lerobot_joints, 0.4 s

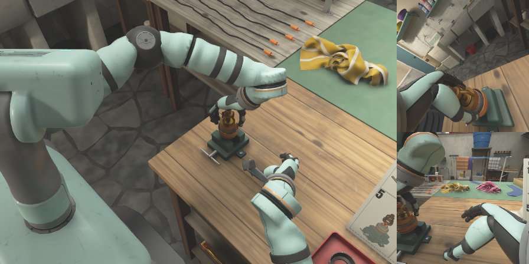R joints 31 37 -27 131 51 -89 115, 473 -82 129, 18 68 -71, 96 -26 0, 72, tips 12 -3 104, 18 81 105, 4 81 105. L joints 108 22 -108 61 -115 130 -56, 523 97 108, 0 0 -100, 47 -88 0, 52, tips 13 -7 105, 18 -71 105, 3 -71 106. Torso joints 231. Base. Camera 62 -325 839, 40 48 -78, 72 -69 -6
{"right_j1.pos": 31.4, "right_j2.pos": 37.0, "right_j3.pos": -26.5, "right_j4.pos": 131.3, "right_j5.pos": 51.0, "right_j6.pos": -89.2, "right_j7.pos": 114.6, "right_grip.pos": 89, "right_thumb_x.pos": 12.4, "right_thumb_y.pos": -3.2, "right_thumb_z.pos": 104.5, "right_index_x.pos": 18.0, "right_index_y.pos": 81.1, "right_index_z.pos": 105.2, "right_middle_x.pos": 3.6, "right_middle_y.pos": 81.2, "right_middle_z.pos": 105.2, "left_j1.pos": 108.2, "left_j2.pos": 22.0, "left_j3.pos": -107.6, "left_j4.pos": 61.4, "left_j5.pos": -115.2, "left_j6.pos": 130.2, "left_j7.pos": -55.7, "left_grip.pos": 64, "left_thumb_x.pos": 12.7, "left_thumb_y.pos": -6.9, "left_thumb_z.pos": 104.7, "left_index_x.pos": 17.9, "left_index_y.pos": -71.2, "left_index_z.pos": 105.5, "left_middle_x.pos": 3.1, "left_middle_y.pos": -71.3, "left_middle_z.pos": 105.7, "t1.pos": 230.6, "forward.pos": 0.0, "left.pos": 0.0, "turn_left.pos": 0.0}

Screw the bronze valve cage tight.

{"right_j1.pos": 31.4, "right_j2.pos": 37.0, "right_j3.pos": -26.5, "right_j4.pos": 131.3, "right_j5.pos": 51.0, "right_j6.pos": -89.2, "right_j7.pos": 114.6, "right_grip.pos": 89, "right_thumb_x.pos": 12.5, "right_thumb_y.pos": -4.0, "right_thumb_z.pos": 104.4, "right_index_x.pos": 18.0, "right_index_y.pos": 81.2, "right_index_z.pos": 105.2, "right_middle_x.pos": 3.6, "right_middle_y.pos": 81.0, "right_middle_z.pos": 105.1, "left_j1.pos": 100.9, "left_j2.pos": 22.2, "left_j3.pos": -99.6, "left_j4.pos": 44.5, "left_j5.pos": -106.7, "left_j6.pos": 139.3, "left_j7.pos": -29.3, "left_grip.pos": 64, "left_thumb_x.pos": 13.1, "left_thumb_y.pos": -6.4, "left_thumb_z.pos": 104.6, "left_index_x.pos": 17.6, "left_index_y.pos": -71.4, "left_index_z.pos": 105.5, "left_middle_x.pos": 3.1, "left_middle_y.pos": -71.5, "left_middle_z.pos": 105.7, "t1.pos": 230.4, "forward.pos": 0.0, "left.pos": 0.1, "turn_left.pos": 0.0}
